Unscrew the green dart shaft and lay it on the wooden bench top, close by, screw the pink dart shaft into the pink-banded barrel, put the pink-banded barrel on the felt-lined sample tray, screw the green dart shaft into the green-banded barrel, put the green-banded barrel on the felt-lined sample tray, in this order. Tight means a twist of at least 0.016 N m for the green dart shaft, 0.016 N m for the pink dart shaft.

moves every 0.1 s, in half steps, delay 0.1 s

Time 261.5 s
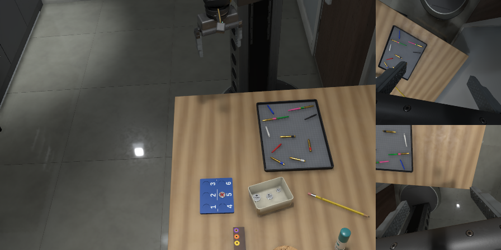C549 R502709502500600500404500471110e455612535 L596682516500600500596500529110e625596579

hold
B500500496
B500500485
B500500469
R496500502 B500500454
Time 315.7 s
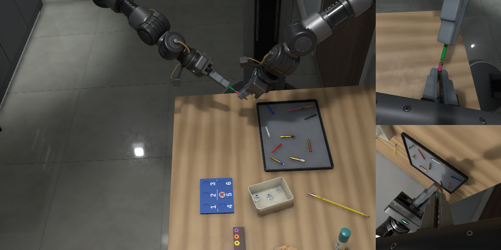C549 R507741496576557470475570567004e412682561 L517750492447582522537500593006e607662499

L532520487496500493500
L543524483493500485500
L552526483490502476500
L558528483488502469500e485484505
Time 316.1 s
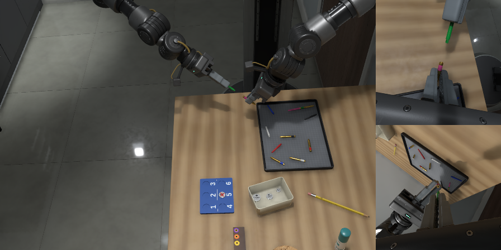C549 R507741496576557470475570567004e412682561 L525754489453586518537501593006e609662499

L559526482487502468500e483492503
L559528482487502468500e482500502
L558530483486502465500e473504502
L553536485486500465500e465510502
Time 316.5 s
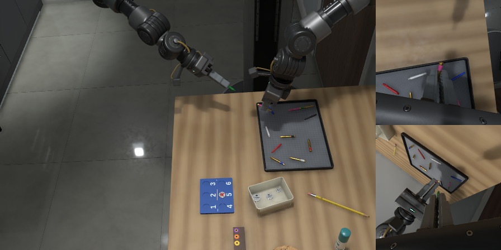C549 R507741496576557470475570567004e412682561 L537760485474596510539501592006e606660500

L544538486485502466500e455512504
L535542489487502468500e452522504
L522542494491502478500e466534501
L513542498495500487500
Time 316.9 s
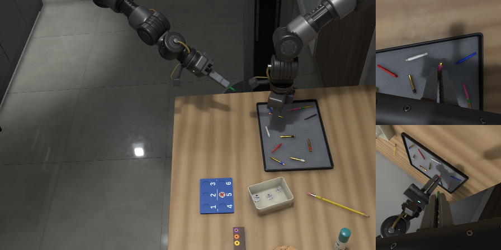C549 R507741496576557469475570567004e412682561 L546769483497600501540500592006e597663500

L506532500
L500522500
L500514500
L500510500499500501510
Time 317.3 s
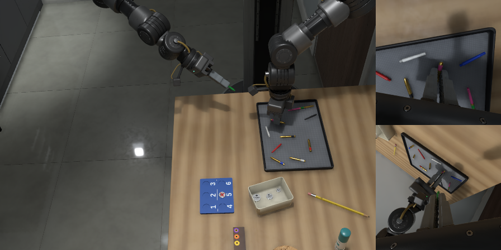C549 R507741496576557470475570567004e412682561 L547775482500600500540500592006e594669500

L500506500499500501507
L500502500500500500500
hold
hold
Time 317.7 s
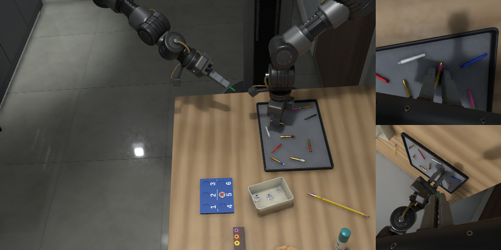C549 R507741496576557470475570567004e412682561 L547776482500600500540500592013e594670500

hold
L500490500
L500478500
L496462502502500504500
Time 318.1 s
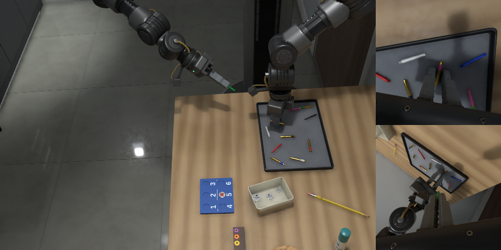C549 R507741496576557470475570567004e412682561 L547775482500600500540500592013e594669500

L489450506504500510505
L478450509507498518500
L463454512510498527500
L454458514512498531500
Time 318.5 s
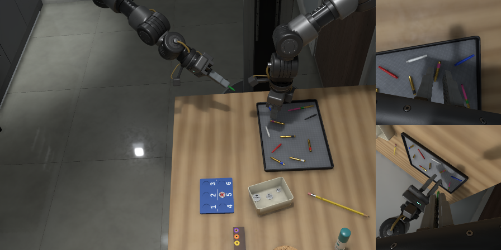C549 R507741496576557470475570567004e412682561 L543765484490599504539501592018e599664500

L445460517513500532500
L440466520515500531500
L437468520515498531500
L437470520513498532500
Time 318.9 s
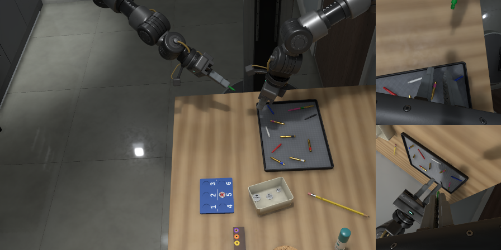C549 R507741496576557470475570567004e412682561 L531757487468594513539500592018e607664499

L438468521512498531500
L440468523510498527500
L441466521509500520500
L451470519506500511500
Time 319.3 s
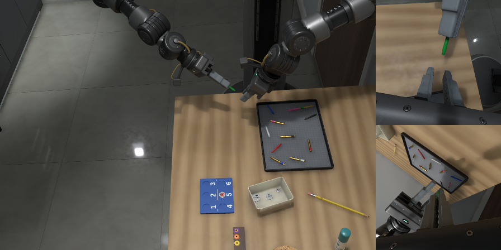C549 R507741496576557470475570567004e412682561 L518750492450584520537500593018e610669498

L461474515
L473480510500500503500
L485486507
L492492506
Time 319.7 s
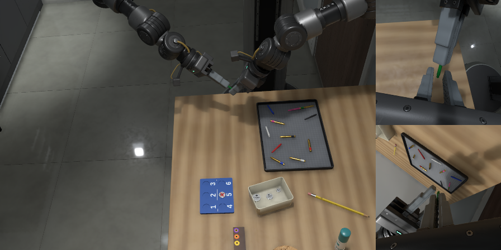C549 R507741496576557470475570567004e412682561 L511745495447582522537500593018e606669498

L494494503
L496498502
hold
L500500500
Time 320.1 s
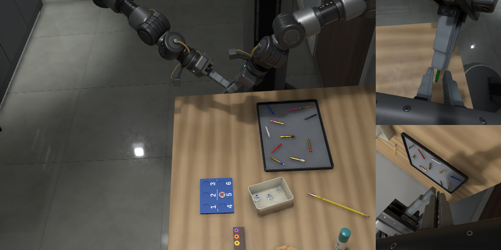C549 R507741496576557470475570567004e412682561 L509744495447582522538500593018e605668498

hold
L501500499500500500482
L500500500
hold
hold
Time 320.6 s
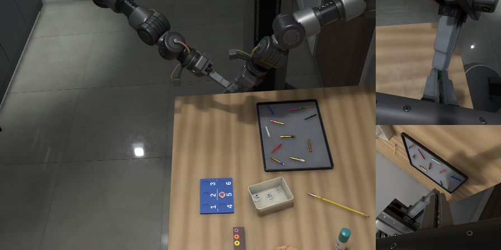C549 R507741496576557470475570567004e412682561 L509744495447582521537500593005e605668498

hold
hold
R500500500500500500514
hold
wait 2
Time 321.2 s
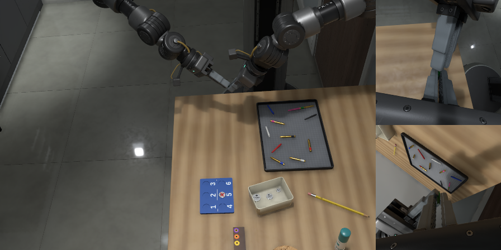C549 R507741496576557470475570567017e412682561 L509744495447582522537500593004e605668498

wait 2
R493492504 L510506496
R480484509 L520514491
R464472515 L532526487498500496500
R450460521 L539534482497500492500
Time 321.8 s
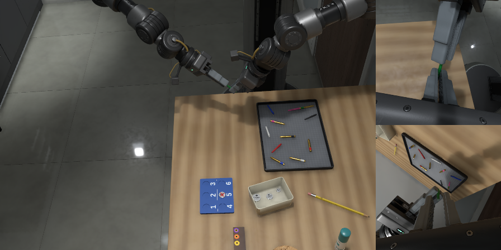C549 R505740497576557470475570567018e411681563 L511746494447582522537500593004e606669498

R441456524 L536538477493500482500
R443458523 L528540474488502472500
R455468518 L516540471484502465500
R469478512e486482526 L511544471485502464500
